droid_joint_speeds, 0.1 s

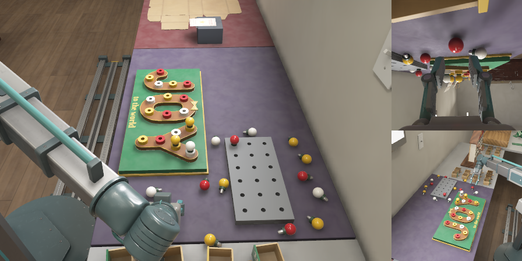R joints 87 81 109 109 37 -107 57, 211 -567 814, 55 45 -71, -63 77 0, 38. Torso joints 593. Base. Camera -62 -899 1457, 54 49 -69, 67 -74 0

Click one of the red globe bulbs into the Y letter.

[-0.03, -0.10, 0.000, 0.000, -0.01, 0.09, -0.04, 0.60, 0.000, 0.000, 0.000, 0.00]
